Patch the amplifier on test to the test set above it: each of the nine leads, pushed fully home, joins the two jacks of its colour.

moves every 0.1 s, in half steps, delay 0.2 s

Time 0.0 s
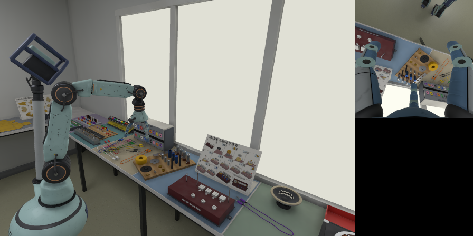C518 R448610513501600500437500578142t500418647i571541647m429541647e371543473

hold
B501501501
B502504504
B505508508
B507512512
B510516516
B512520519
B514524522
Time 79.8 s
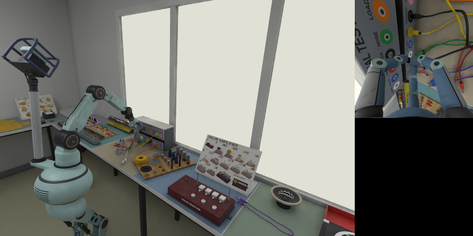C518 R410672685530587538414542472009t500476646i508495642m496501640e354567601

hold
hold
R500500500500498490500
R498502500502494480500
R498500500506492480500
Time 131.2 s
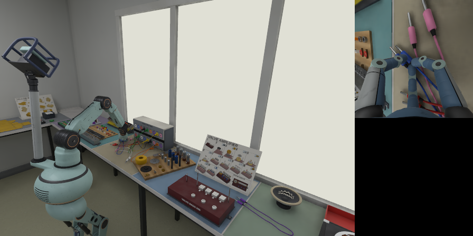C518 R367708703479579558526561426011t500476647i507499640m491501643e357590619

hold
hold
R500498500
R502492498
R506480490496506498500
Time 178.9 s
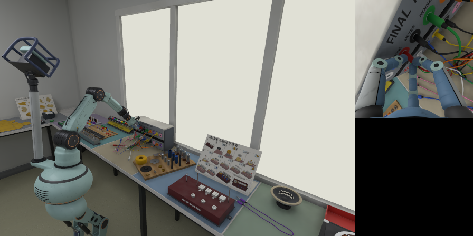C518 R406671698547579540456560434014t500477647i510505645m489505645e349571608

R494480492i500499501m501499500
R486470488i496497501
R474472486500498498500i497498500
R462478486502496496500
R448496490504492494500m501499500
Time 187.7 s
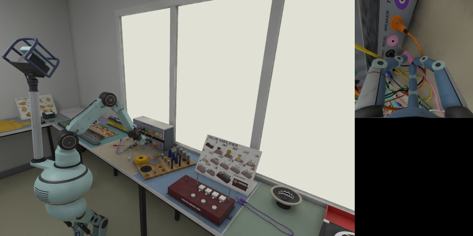C518 R433698658533574558442565450012t500476647i509503644m491502645e376577595

hold
R502502504
R508502510502498498500
R512500516504498498500
R516500518504498498500
R516500518502498498500
R514500514
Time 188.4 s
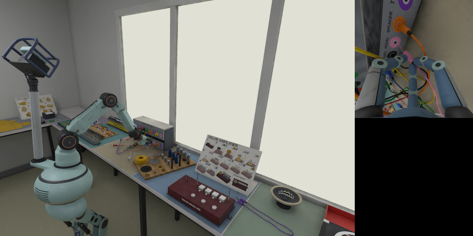C518 R436698661533572561444567451012t500476647i509503644m491502645e377580596

R510500512
R506500508
hold
hold
hold
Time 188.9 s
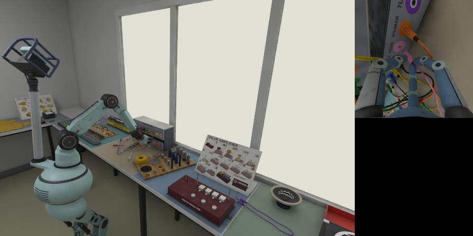C518 R438698664533572561444567451012t500476647i509503644m491502645e378581597

R508498508
R514496516
R516496520
R518498522
R520500524
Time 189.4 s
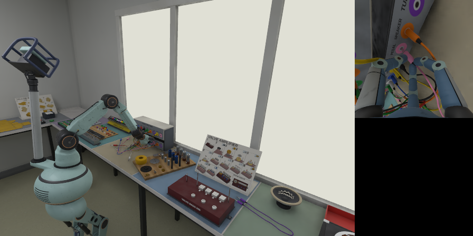C518 R440697666533572561444567451012t500476647i508504644m491503645e378582598

R522498526
R524498530
R522496528
R518496524
R512502520
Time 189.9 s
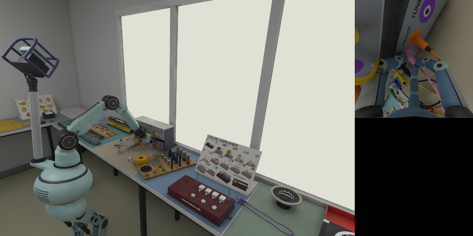C518 R444696669533573560444567450019t500476647i508511645m491510646e379584599

R500510506
R490514494
R490512494
R494508496i488496494m511496495
Ri488499495m510499496
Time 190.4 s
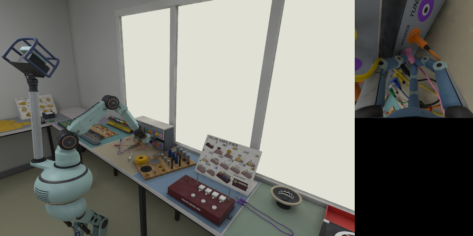C518 R442698668533572561444567451012t500476647i509503644m492502644e379584599

Ri488501495m510501496
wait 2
Rt500505499i510509502m490511502
R498502498t500506499i512511502m488512502
R496498494t500506499i513511502m487513502
R494490490t500504500i507505502m494504501
R488480476m500499500
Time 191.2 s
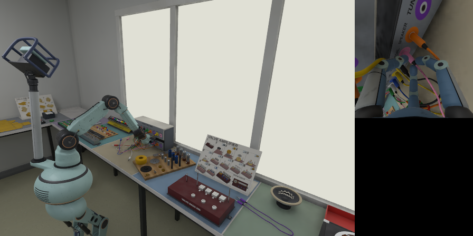C518 R442698668533572561445567451025t500481646i518511646m482512646e379583598

R480470460t500500501m503497500
R471458440500498500500t500498500
R465454426t500497500i497498500
R457454426500490500500i496497499
R447456436500480498500
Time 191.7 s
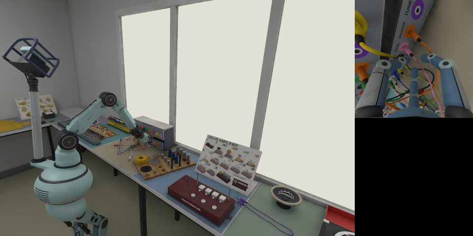C518 R436689655533572561445567451026t500481646i521513647m482511647e374572591

R436456455502468496500
R424456471504458494500
R420460483506450494500
R418462493506444494500
R420470507506438494500
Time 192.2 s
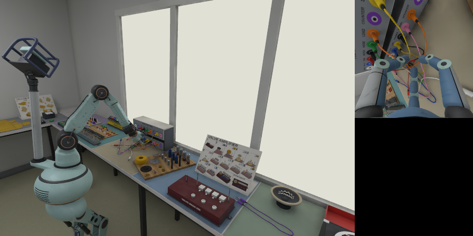C518 R417677644516569571466571438024t500480646i517510647m483510647e366560580

R424480523506434496500
R430490545506428496500
R435500559506422494500
R437506567506418494500
R437510571506416492500
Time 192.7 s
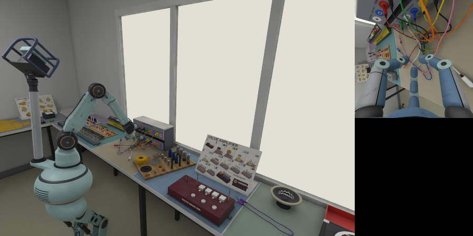C518 R398672650480566573506575434024t500480646i517510646m483510647e367561582

R441518573506414490500
R447526571504416488500
R455542566500416486500
R463554560498420484500
R469560556496428484500
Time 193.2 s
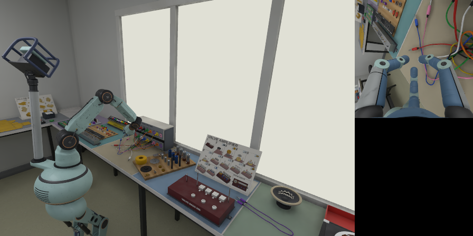C518 R380678669437569535561572468024t500480646i517510646m483510647e372579601

R474556548496438484500
R480542534496456486500
R488524522498476490500
R496512510500488496500
R500506504500494498500
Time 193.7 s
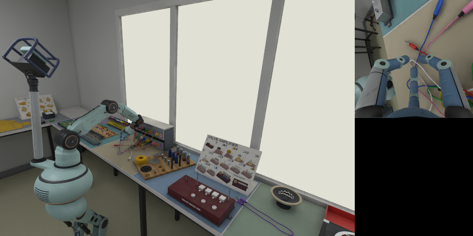C518 R373691679438578500578562500024t500480646i517510646m483510647e369599617

hold
hold
hold
hold
hold
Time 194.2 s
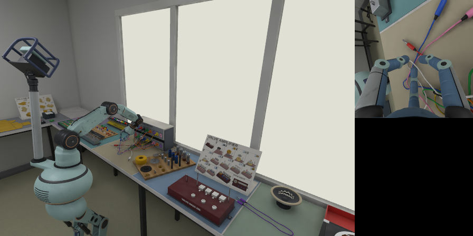C518 R373692680439579498579562503024t500480646i517510646m483510647e369601618

R488508500
R474516500500498500500
R458528498
R448538498500496500500
R450540498500496500500
R460538500500496500500
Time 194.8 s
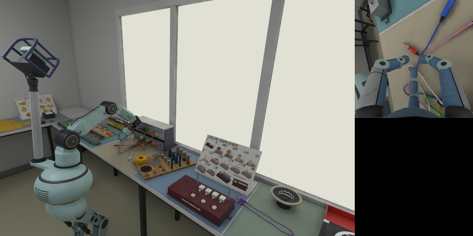C518 R363699679438579497579562504024t500480646i517510646m483510647e366600620

R476534500
R488530500
R500522498
R508516500
R512510502
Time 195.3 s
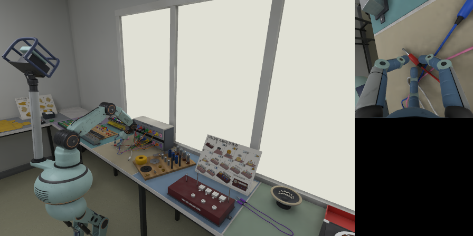C518 R359706679438579496579562505024t500480646i517510646m483510647e364604622

R510508502
R506510500
R500510500i501504501m500504501
Ri501506502
Rm499507502
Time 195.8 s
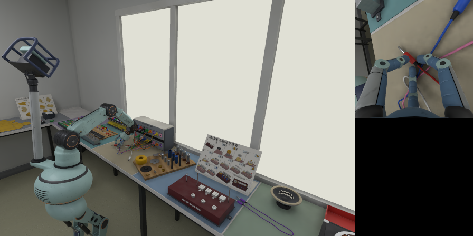C518 R361707680438579496579562505021t500480646i517505645m483505645e365606623

Ri502508503
Rm499508502
Rt500495500i489497500m512498500
Ri479492490m522492490
Ri480492490m521492490
Ri487497493m512497494
R500500500m511500495
Ri488500495
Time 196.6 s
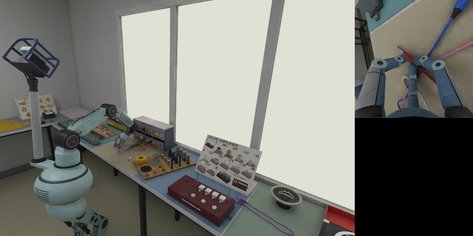C518 R361708680439579496579562505012t500475646i509500643m491500643e365606623

hold
hold
hold
hold
R500496500
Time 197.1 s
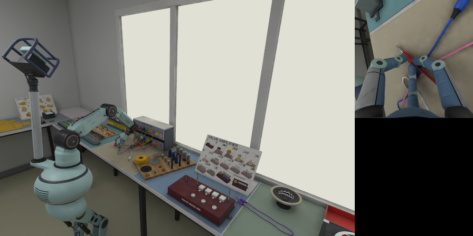C518 R361708680439579496579562505012t500475646i509501644m491501644e365606623

R502492500500502500500
R504484500500506500500
R506476500500514498500
R506468502498532494500
R508462504498548492500
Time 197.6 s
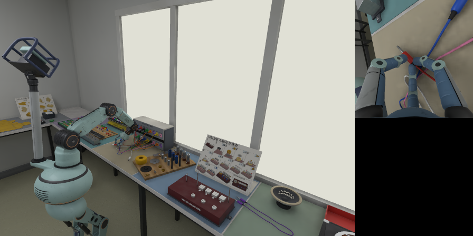C518 R362704680439580501579561499012t500475646i509501644m491501644e365602621

R512462512500560490500
R518462518500568486500
R522464526502572486500
R524468534504572488500
R526474538504570488500
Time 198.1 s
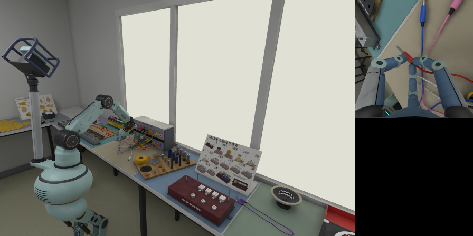C518 R366695685456584530572553457012t500475646i509501644m491501644e361583612

R526480536504570490500
R520492530504568492500
R516502526502568492500
R514508524502566492500
R514514522504566492500
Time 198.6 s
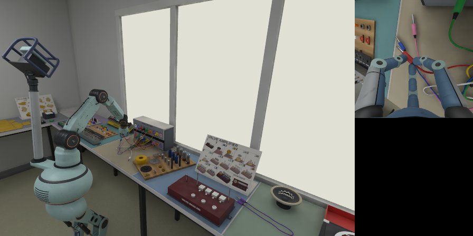C518 R373691694490585551535551421012t500475646i509501644m491501644e353574609

R514516520506564492500
R512518520506564492500
R512516520508564492500
R512516522510562490500
R510516520512558490500
